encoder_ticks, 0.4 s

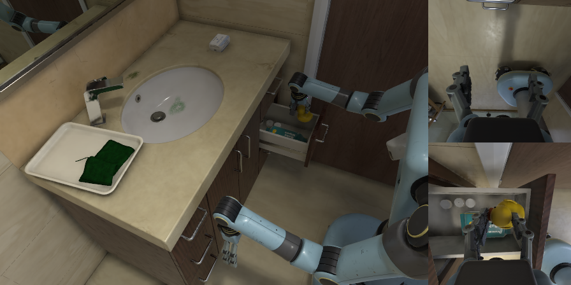R joints 29 25 72 5 -93 78, 492 -511 182, -6 -31 -95, -100 -4 8, 46. L joints 27 0 91 0 -115 0, 476 242 222, -12 0 -99, 0 -100 0, 104. Torso joints 236. Camera 281 602 1241, 36 -55 -76, -89 -46 -9
2375,2332,2867,2108,988,2940,46,2354,2050,3086,2052,740,2049,104,236

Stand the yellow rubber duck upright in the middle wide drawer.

2377,2329,2804,2104,1048,2935,37,2354,2050,3086,2052,740,2049,104,236
